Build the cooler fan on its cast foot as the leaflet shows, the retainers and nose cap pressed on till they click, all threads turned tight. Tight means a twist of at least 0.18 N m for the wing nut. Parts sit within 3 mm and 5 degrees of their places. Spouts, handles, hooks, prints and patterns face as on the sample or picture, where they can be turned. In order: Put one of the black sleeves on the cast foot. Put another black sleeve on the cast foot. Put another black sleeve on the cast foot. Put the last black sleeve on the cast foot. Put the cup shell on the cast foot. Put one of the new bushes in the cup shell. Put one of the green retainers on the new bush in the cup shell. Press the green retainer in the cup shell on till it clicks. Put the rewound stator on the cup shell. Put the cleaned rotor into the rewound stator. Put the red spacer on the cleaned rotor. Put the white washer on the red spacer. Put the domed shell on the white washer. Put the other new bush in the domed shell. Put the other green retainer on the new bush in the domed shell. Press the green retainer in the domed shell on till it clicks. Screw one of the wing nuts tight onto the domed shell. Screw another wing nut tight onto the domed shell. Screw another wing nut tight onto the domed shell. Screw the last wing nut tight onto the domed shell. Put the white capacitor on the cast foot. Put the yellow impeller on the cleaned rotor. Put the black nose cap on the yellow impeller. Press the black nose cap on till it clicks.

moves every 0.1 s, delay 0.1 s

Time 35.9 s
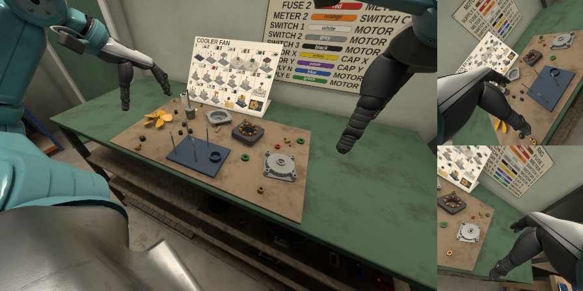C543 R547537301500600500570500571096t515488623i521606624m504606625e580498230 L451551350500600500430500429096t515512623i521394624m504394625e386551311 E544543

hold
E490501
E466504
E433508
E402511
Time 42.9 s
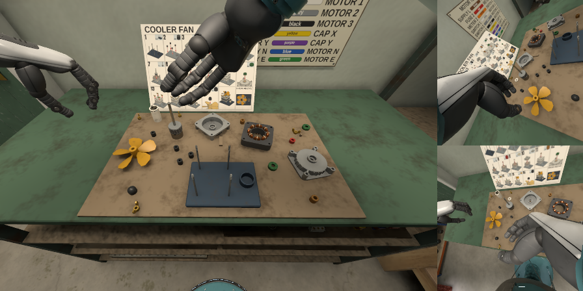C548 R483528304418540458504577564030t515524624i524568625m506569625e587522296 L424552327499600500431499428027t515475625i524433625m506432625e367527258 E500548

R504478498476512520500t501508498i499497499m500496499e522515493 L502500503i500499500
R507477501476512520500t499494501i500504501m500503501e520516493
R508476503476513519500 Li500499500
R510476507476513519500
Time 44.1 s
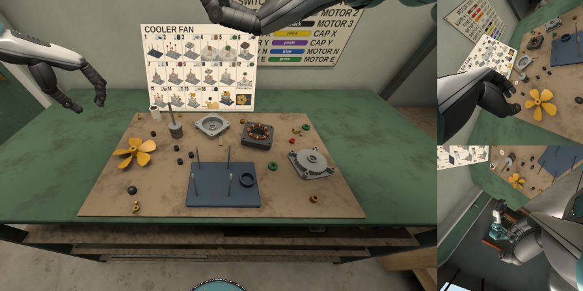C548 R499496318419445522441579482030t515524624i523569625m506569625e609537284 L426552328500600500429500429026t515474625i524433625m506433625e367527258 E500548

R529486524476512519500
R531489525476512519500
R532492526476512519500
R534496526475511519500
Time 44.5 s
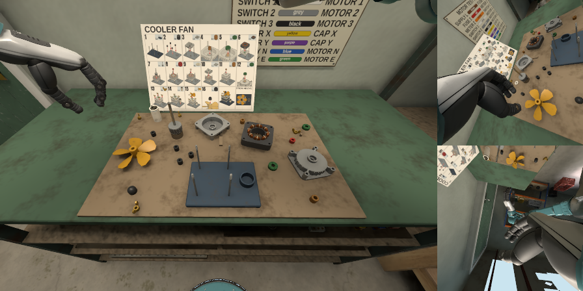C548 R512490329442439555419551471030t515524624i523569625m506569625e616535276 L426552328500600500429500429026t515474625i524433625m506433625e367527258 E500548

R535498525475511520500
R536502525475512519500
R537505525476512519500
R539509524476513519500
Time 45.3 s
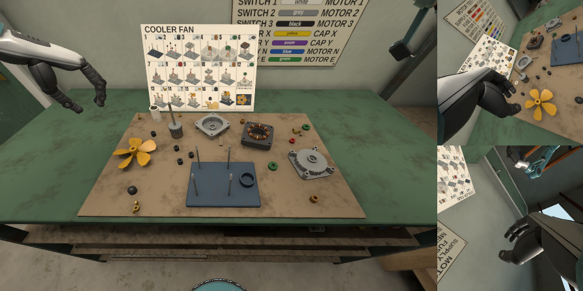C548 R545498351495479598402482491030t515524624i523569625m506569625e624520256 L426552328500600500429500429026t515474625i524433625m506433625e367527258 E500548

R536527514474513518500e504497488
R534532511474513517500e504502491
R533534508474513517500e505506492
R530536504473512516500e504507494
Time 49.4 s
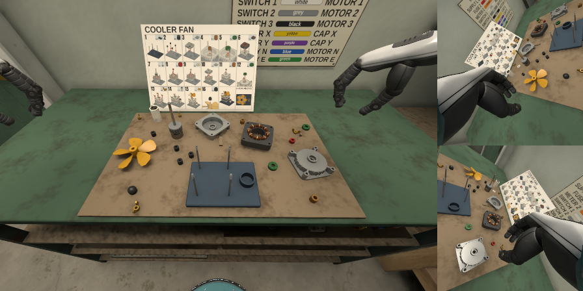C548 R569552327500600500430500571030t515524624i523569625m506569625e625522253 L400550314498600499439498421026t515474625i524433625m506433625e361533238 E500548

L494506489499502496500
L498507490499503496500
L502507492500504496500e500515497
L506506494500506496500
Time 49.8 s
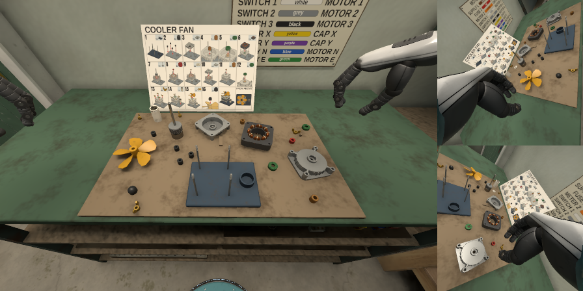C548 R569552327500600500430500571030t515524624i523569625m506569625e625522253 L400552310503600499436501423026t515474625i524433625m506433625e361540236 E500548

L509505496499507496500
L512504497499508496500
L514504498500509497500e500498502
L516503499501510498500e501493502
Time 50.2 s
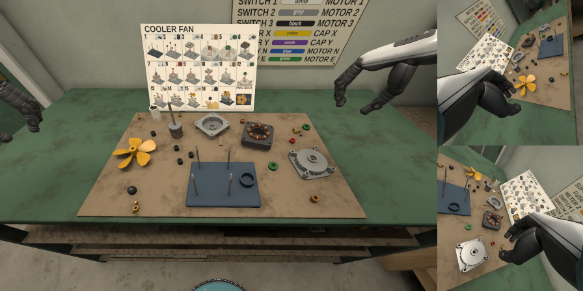C548 R569551326500600500430500571030t515524624i523569625m506569625e625521253 L404554308508600497428504431026t515474625i524433625m506433625e361540236 E500548

L518501500501511499500e501486503
L519499500501511499500
L519499500501511500500
L519498501501511501500
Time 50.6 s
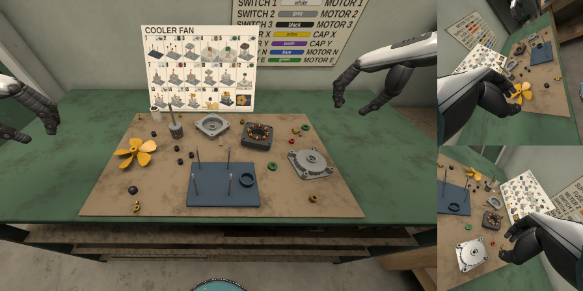C548 R569552327500600500430500571030t515524624i523569625m506569625e625522254 L412555309509600497418506443026t515474625i524433625m506433625e361535238 E500548

L518497500501510502500
L516496499501510502500
L515496500502509502500
L513496500502508502500
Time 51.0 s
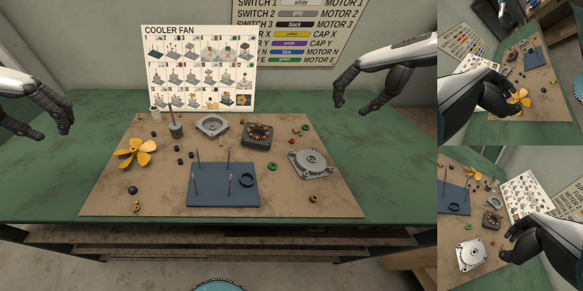C548 R569552327500600500430500571030t515524624i523569625m506569625e625522254 L419553309505600498410504456026t515474625i524433625m506433625e363527241 E500548

L512496499501507503500
L510497499501506503500
L508497500501505502500
L505498500501504501500
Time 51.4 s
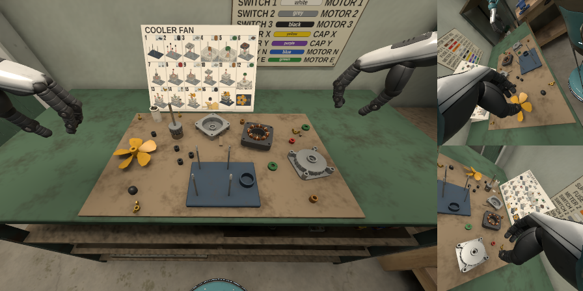C548 R569552327500600500430500571030t515524624i523569625m506569625e625522254 L423552309501600500407501464026t515474625i524433625m506433625e364522244 E500548

L504499500
L502499500500501501500
hold
L500500500
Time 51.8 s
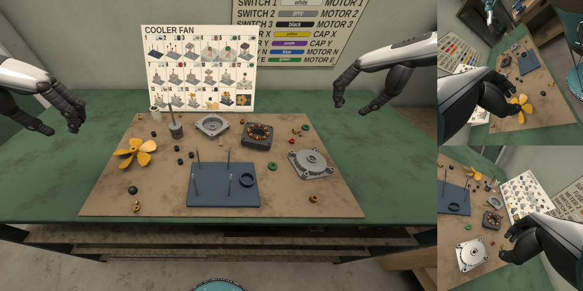C548 R569552327500600500430500571030t515524624i523569625m506569625e625522254 L424551309500600500406500466026t515474625i524433625m506433625e365521245 E500548

hold
hold
L497505495501498498500
L494511489503496495500
L489519481505494491500
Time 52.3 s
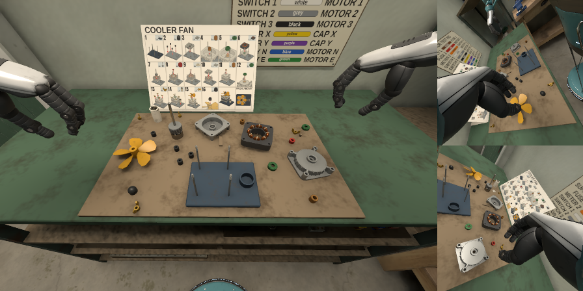C548 R569552327500600500430500571030t515524624i523569625m506569625e625522253 L423554306503600502407503464026t515474625i524433625m506433625e363527241 E500548

L487525476506492489500
L486529472507490487500
L485531470508489486500e519601460
L485533469507489486500
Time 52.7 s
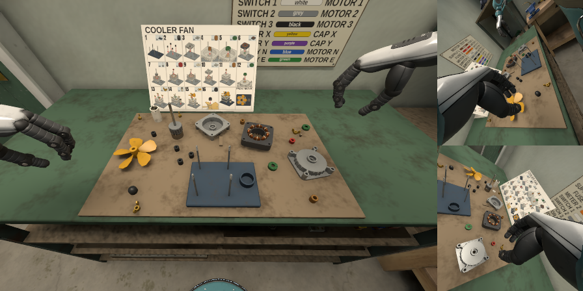C548 R569552327500600500430500571030t515524624i523569625m506569625e626522253 L418565296520597514415524453026t515474625i524433625m506433625e364564227 E500548

L487533471506490487500
L502529485505496491500
L520523502503503496500
L535514520500510502500
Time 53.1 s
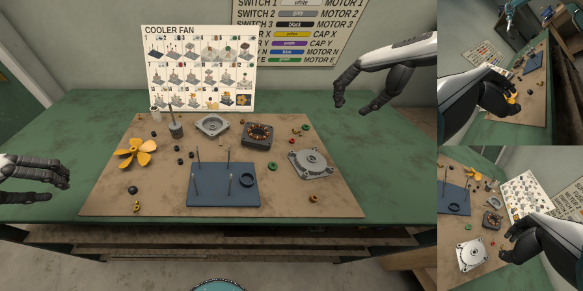C548 R569552327500600500430500571030t515524624i523569625m506569625e626522254 L419576290532592523422539450026t515474625i524433625m506433625e377586215 E500548

L541506529498513506500
L534502526498511507500
L523501518499507505500
L517501513499506503500
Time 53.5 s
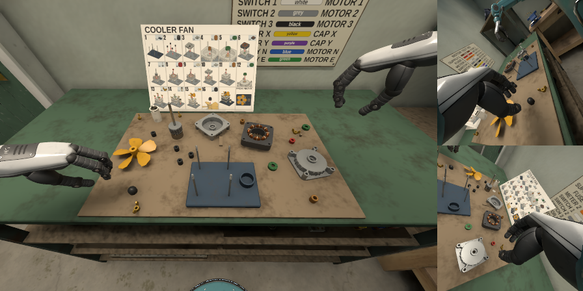C548 R569552327500600500430500571030t515524624i523569625m506569625e625522253 L433578299527595516413531462026t515474625i524433625m506433625e367572230 E500548

L516501512499505502500e487461519
L517500512500505502500e489456520
L515500512500505503500e493464522
L513501512499504503500e500487525
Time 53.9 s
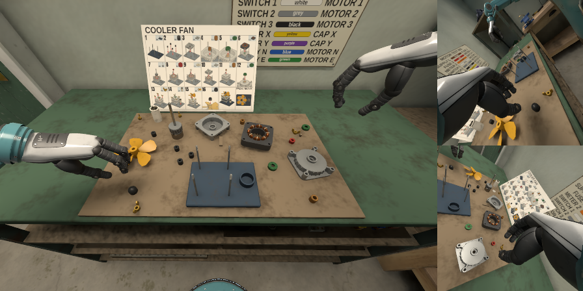C548 R569552327500600500430500571030t515524624i523569625m506569625e625522254 L439579304524596513409527469026t515474625i524433625m506433625e362556239 E500548

L513501512499504502500e507508529
L515501511499505502500
L515501511500505503500
L515500511500504503500
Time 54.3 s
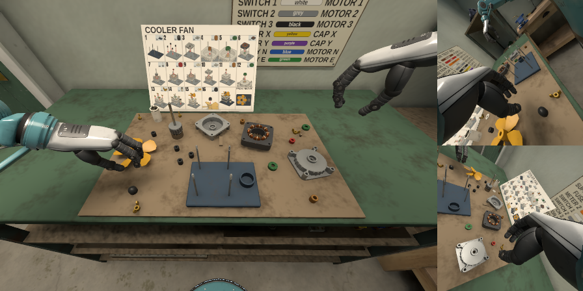C548 R569552327500600500430500571030t515524624i523569625m506569625e625522253 L445579309521597510406523475026t515474625i524433625m506433625e366562251 E500548

L515500511499504503500
L522501517498507504500
L535503527498512506500
L545503534498515508500
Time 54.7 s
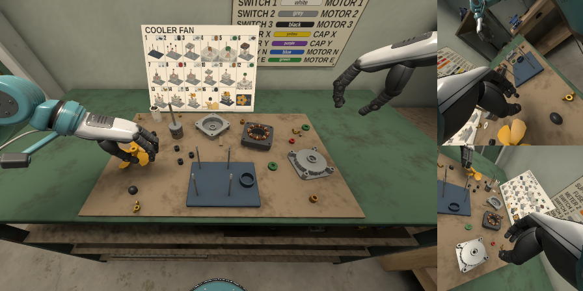C548 R569552327500600500430500571030t515524624i523569625m506569625e626522254 L454580316516599506403517485026t515474625i524433625m506433625e378569269 E500548

L549502535498515509500
L545505532498514509500
L540510528499513508500
L529514521499509505500
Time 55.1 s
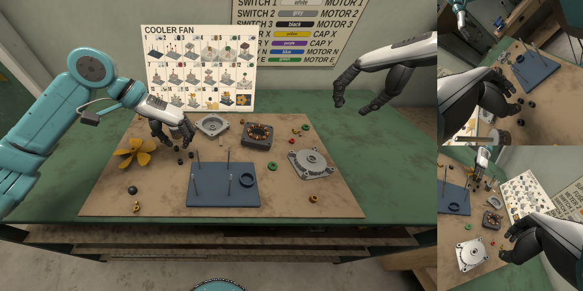C548 R569552327500600500430500571030t515524624i523569625m506569625e625522254 L472583329504600500400504505026t515474625i524433625m506433625e400568291 E500548

L515516511500505502500
L504513503
L500507500
hold
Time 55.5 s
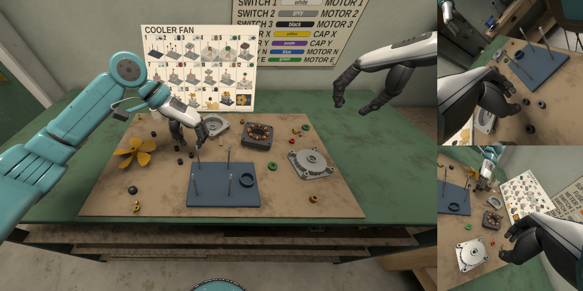C548 R569552327500600500430500571030t515524624i523569625m506569625e626522254 L476588332502600500400502510026t515474625i524433625m506433625e405569293 E500548

hold
hold
L499507497
L499514495
L498517494
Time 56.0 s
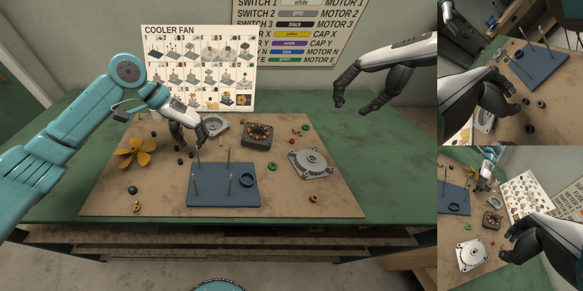C548 R569552327500600500430500571030t515524624i523569625m506569625e625522254 L476590331502600500400502509026t515474625i524433625m506433625e404571292 E500548

L499516494
L499514496
L499511499
L500510500
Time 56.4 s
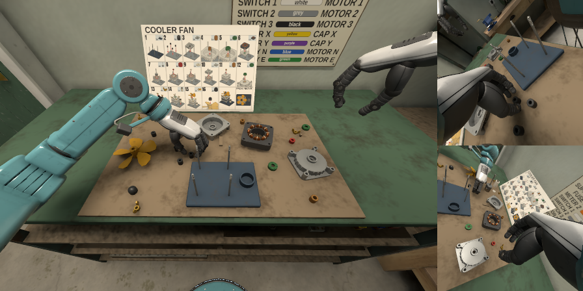C548 R569552327500600500430500571030t515524624i523569625m506569625e625522254 L476596329502600500400502509026t515474625i524433625m506433625e403574290 E500548

L500508500
L500507499
hold
hold
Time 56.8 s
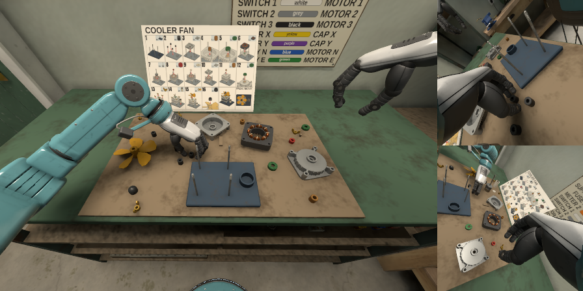C548 R569552327500600500430500571030t515524624i523569625m506569625e625522254 L476597330502600501400502509025t515473624i524433625m506433625e403574290 E500548

L500501500
L499497499t500497500i500502500m500503500
L499496499t500495500i500505500m500505500
Lt500495500m500505500
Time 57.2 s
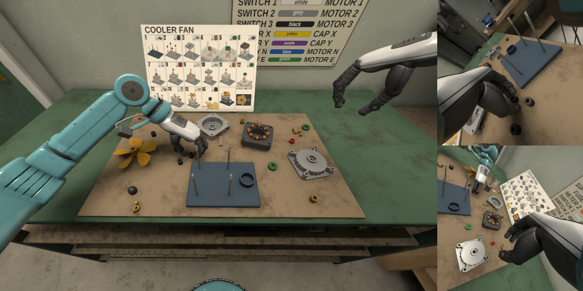C548 R569552327500600500430500571030t515524624i523569625m506569625e625522253 L475596329502600500400502509021t515471624i524435625m506436625e403574290 E500548

Lt500496500i500505500m500505500
Lt500496500i500505500m500505500
Lt500496500i500505500m500505500
Lt500496500i500505500m500505500
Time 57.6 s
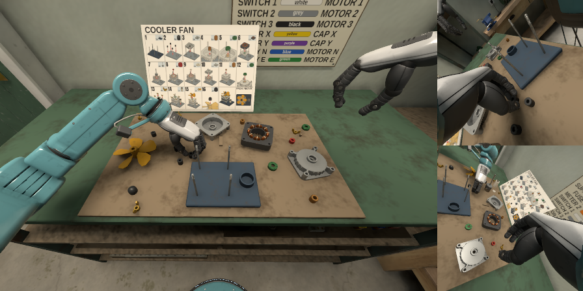C548 R569552327500600500430500571030t515524624i523569625m506569625e625522254 L475596329502600500400502509010t515466624i524441626m506442626e402574290 E500548

Lt500501500m500506500
Lt500496499i499502499m500502499
Lt501490497i499503499m500502498
Lt501484495i499504498m500503497
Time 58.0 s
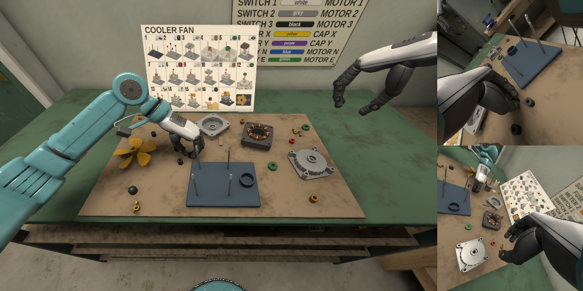C548 R569552327500600500430500571030t515524624i523569625m506569625e625522254 L475596329502600500400502509008t515466625i524443625m506444626e402574290 E500548

Lt501486495i499505498m500505497
Li499507497m500507497
hold
Lt500489497
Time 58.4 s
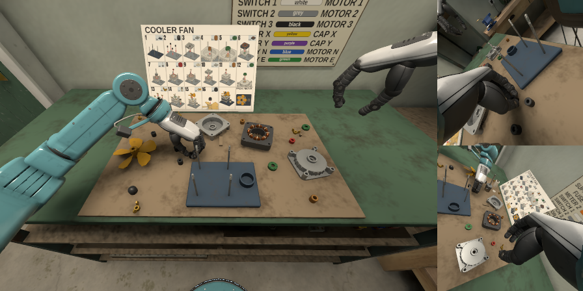C548 R569552327500600500430500571030t515524624i523569625m506569625e625522254 L475596329502600500400502509006t516464624i524443625m506443625e402574290 E500548

hold
hold
L500492500
L500482500
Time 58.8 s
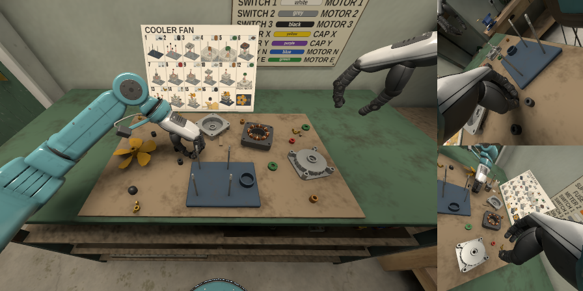C548 R569552327500600500430500571030t515524624i523569625m506569625e625522254 L475595329502600500400502509006t516464624i524443625m506444625e403573290 E500548

L501468500
L502459498
L504452493
L508452486499500500500
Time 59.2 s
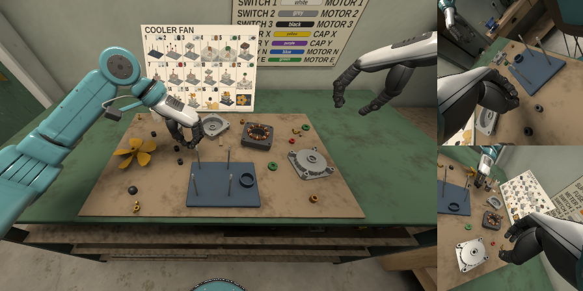C548 R569552327500600500430500571030t515524624i523569625m506569625e625522254 L476579328502600500400502509006t516464624i524443625m506444625e404566294 E500548

L513461478498500500500
L516473473e506486507
L514485476498500500500e504491504
L511493482
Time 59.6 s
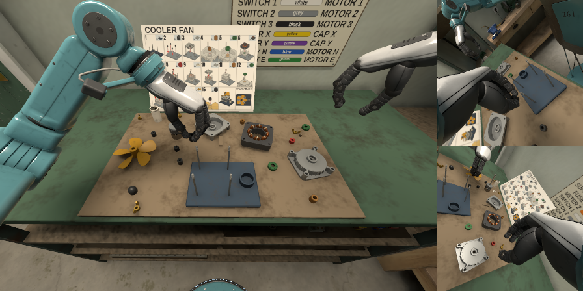C548 R569552327500600500430500571030t515524624i523569625m506569625e625522254 L482567318502600498400502509006t516464624i524443625m506444625e406560297 E500548

L506498491499500500500
L502499497
hold
hold
hold
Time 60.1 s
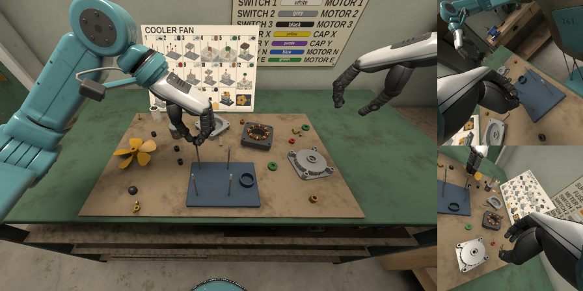C548 R569552327500600500430500571030t515524624i523569625m506569625e625522254 L483566316502600497400502509006t516464624i524443625m506444625e407560297 E500548

L500504500
L499507500
L499507500
L500505500
L500505500
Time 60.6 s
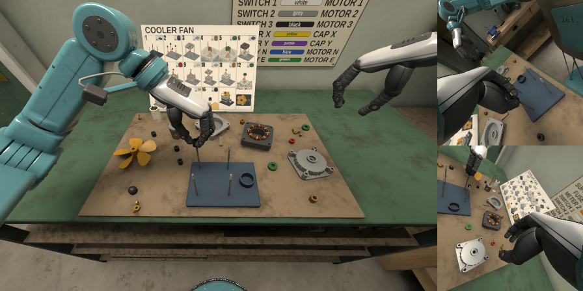C548 R569552327500600500430500571030t515524624i523569625m506569625e626522254 L483568316502600497400502509006t516464624i524443625m506444625e407561297 E500548

L500505500
L500506500
L500506500
hold
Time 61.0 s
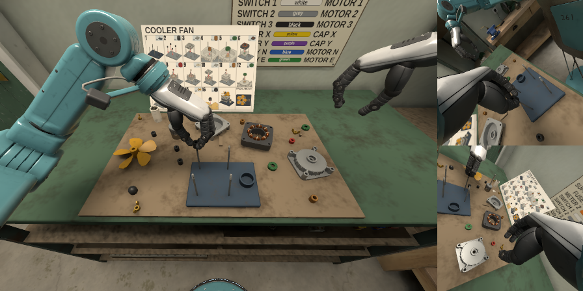C548 R569552327500600500430500571030t515524624i523569625m506569625e625522254 L483570316502600498400502509006t516464624i524443625m506444625e406562296 E500548

hold
hold
L500512500t501484494i498507498m499508496
L500520500t501483494i498508498m499509496
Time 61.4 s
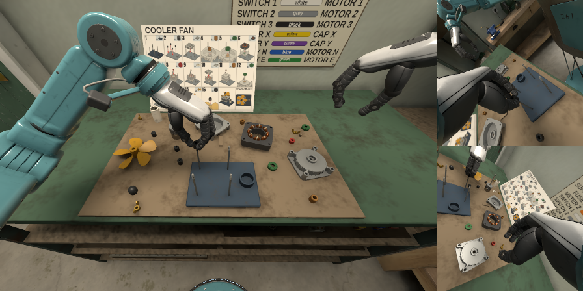C548 R569552327500600500430500571030t515524624i523569625m506569625e625522254 L483571316502600498400502509005t516464624i524444625m506444625e406563296 E500548

L499528500
L500531500i498508497
L500533500
L500533500
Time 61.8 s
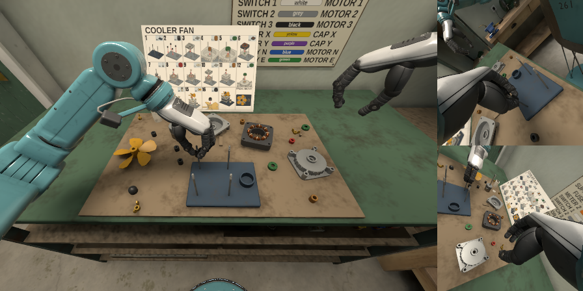C548 R569552327500600500430500571030t515524624i523569625m506569625e626522254 L483581316502600498400502509004t516463624i524444625m505444625e404569293 E500548

L500531500
L500527500
L500522500
L500517500
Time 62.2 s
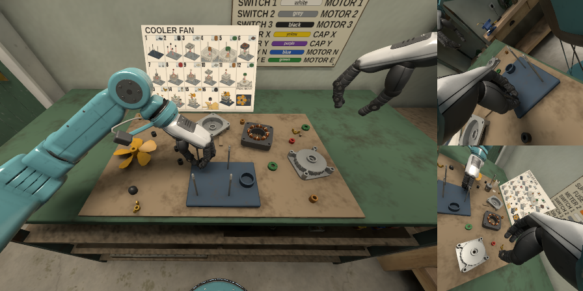C548 R569552327500600500430500571030t515524624i523569625m506569625e626522254 L483590316502600498400502509004t516463624i524444625m505445625e403574290 E500548

L500514500
L500512500
L500510500
hold
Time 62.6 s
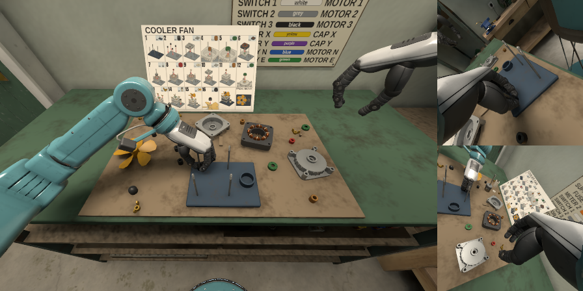C548 R569552327500600500430500571030t515524624i523569625m506569625e626522254 L483593316502600498400502509004t516463624i524444625m505445625e403575290 E500548

hold
L500503500t502479491i498510496m500510495
L500501500
L500501500t500493498i499503499m500504499
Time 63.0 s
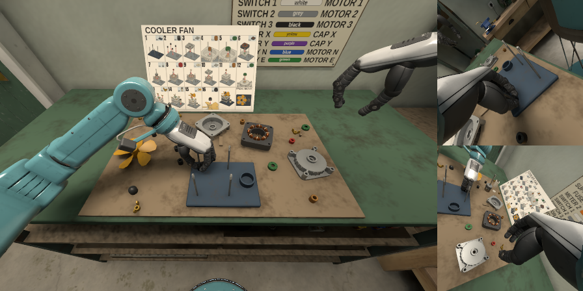C548 R569552327500600500430500571030t515524624i523569625m506569625e626522254 L483593316502600498400502509004t516463624i525444625m505444625e403575289 E500548

Lt500501500i499499500m500499500
L500501500t500502500i499498500
Lt500502500i500498500m500498500
Lt500502500i500498500m500498500
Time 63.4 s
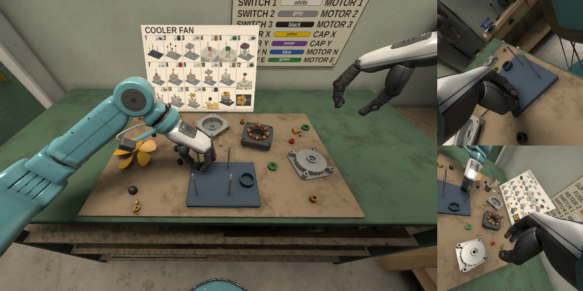C548 R569552327500600500430500571030t515524624i523569625m506569625e625522254 L483593316502600498400502509009t516466624i524441625m505443625e403575290 E500548

Lt500504500i500496500m500495500
Li500496500
Lt500502500m500496500
hold
hold
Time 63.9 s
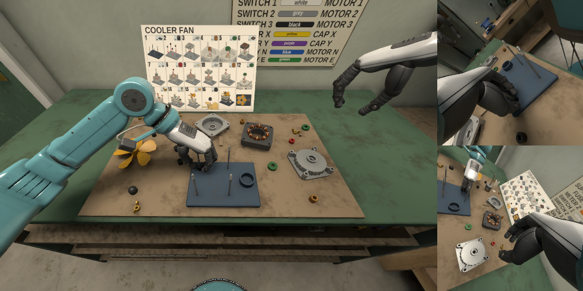C548 R569552327500600500430500571030t515524624i523569625m506569625e625522254 L483593316502600497400502509017t516469624i524437625m506437625e403575290 E500548

Lt499501500m501499500
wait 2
L500493500
L500484500
L500471500
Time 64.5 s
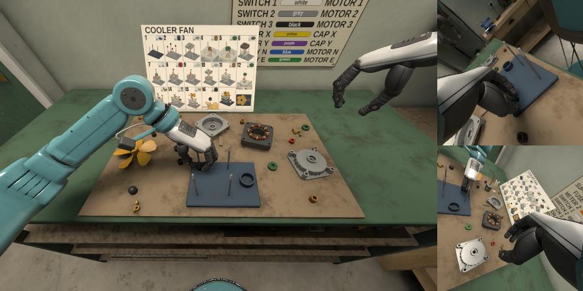C548 R569552327500600500430500571030t515524624i523569625m506569625e626522254 L483590316502600497400502509018t515470624i524437625m506436625e403573290 E500548

L500461500
L500454500
L499452501t500503500i500496500m500497500
L493461508
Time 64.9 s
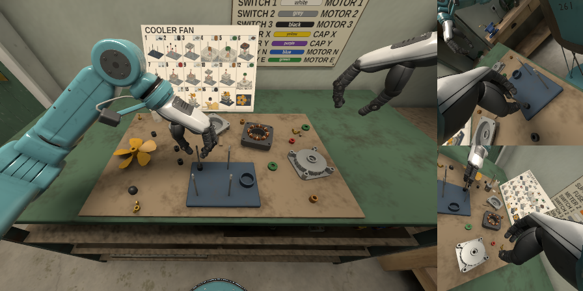C548 R569552327500600500430500571030t515524624i523569625m506569625e625522254 L483572316502600497400502509019t515470624i524436625m506436625e406564296 E500548

L486476517
L480502524501500500500
L477523527
L475534529501500500500
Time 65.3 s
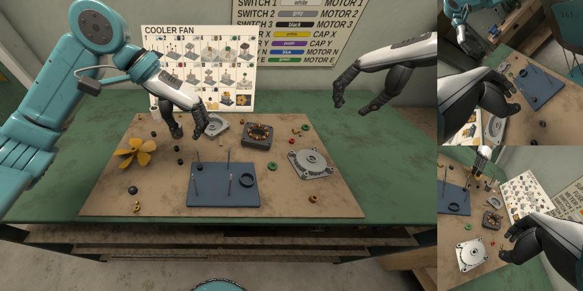C548 R569552327500600500430500571030t515524624i523569625m506569625e625522254 L476571325502600498400502509024t515473624i524433625m506434625e404562295 E500548

L475535529
L477532526501500500500
L480528523
L485520517
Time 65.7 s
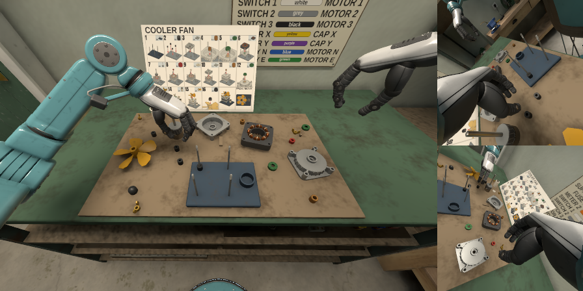C548 R569552327500600500430500571030t515524624i523569625m506569625e626522254 L466584336502600499400503509024t515473624i524433625m506434625e401567292 E500548

L490514511501500501500
L496506505
L499502502
hold
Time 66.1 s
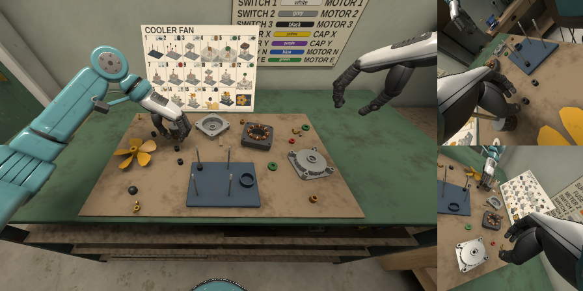C548 R569552327500600500430500571030t515524624i523569625m506569625e625522254 L464588339502600500400502509024t515473624i524433625m506434625e401567292 E500548

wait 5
L501500500
hold
hold
hold
L499505497
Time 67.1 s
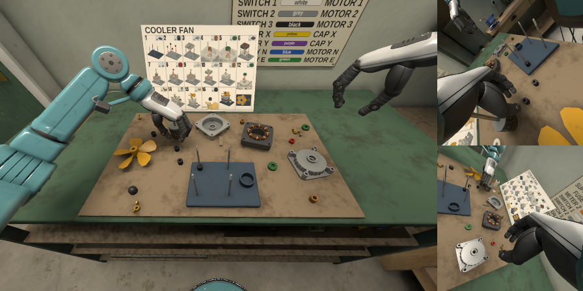C548 R569552327500600500430500571030t515524624i523569625m506569625e625522254 L464588339502600500400502509024t515473624i524433625m506434625e401567292 E500548

L499511494
L499515493
L499516494
L499515496
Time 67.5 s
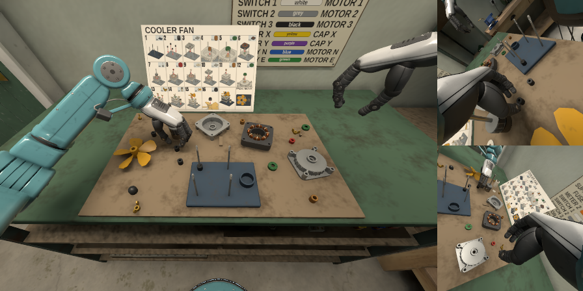C548 R569552327500600500430500571030t515524624i523569625m506569625e625522254 L463593336502600500400502509024t515473624i524433625m506434625e400571290 E500548

L500512498
hold
L500502500
hold
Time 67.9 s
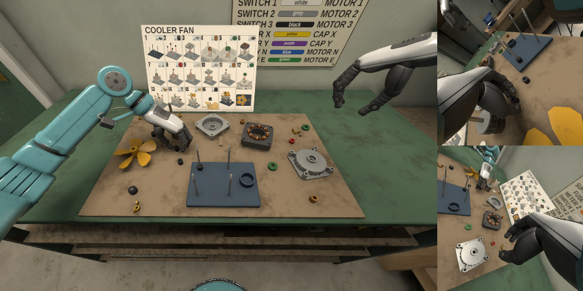C548 R569552327500600500430500571030t515524624i523569625m506569625e625522254 L463596336502600500400502510024t515473624i524433625m506434625e399572289 E500548

Lt500496500i500505500m500505500
hold
Lt500496500i500505500
Lt500496500i500505500m500505500
Li500505500m500505500
